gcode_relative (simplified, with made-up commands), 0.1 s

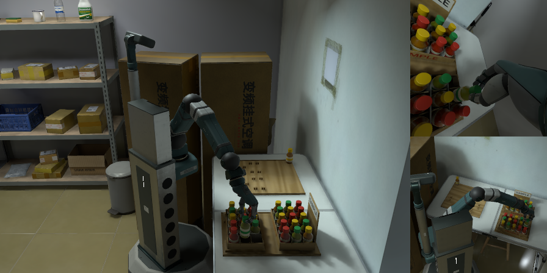R -66 -644 157, -17 -1 -98, 3 -100 0, 19, tips 15 29 124, 21 62 126, 4 63 125. Base. Camera -965 -1462 1063, 59 70 -41, 76 -65 -2

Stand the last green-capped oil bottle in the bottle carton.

G91 G1 X-0.4 Y-0.1 Z-2.9 A-0.6 B-0.3 C-0.5 S4.1
